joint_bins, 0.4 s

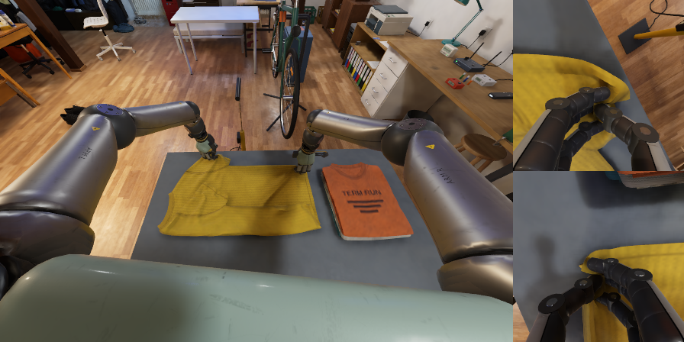R joints 81 14 -116 53 -59 8 -54, 651 -164 31, 5 1 -100, -99 -14 -5, 0, tips 0 -4 144, 23 -4 143, 0 14 148, -23 -1 144. L joints 82 25 -121 49 -49 15 -86, 694 286 35, 15 -8 -99, 86 -49 17, 0, tips 0 4 144, 23 4 143, 0 -13 148, -23 4 143. Torso joints 799. Base. Head 5 55. Camera 129 7 734, 57 5 -82, 9 -100 0

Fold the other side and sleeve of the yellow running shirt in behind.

128 135 128 133 136 122 125 0 128 128 128 128 128 128 128 128 128 128 128 128 126 133 134 136 143 120 127 0 128 128 128 128 128 128 128 128 128 128 128 128 128 128 128 128 128 128
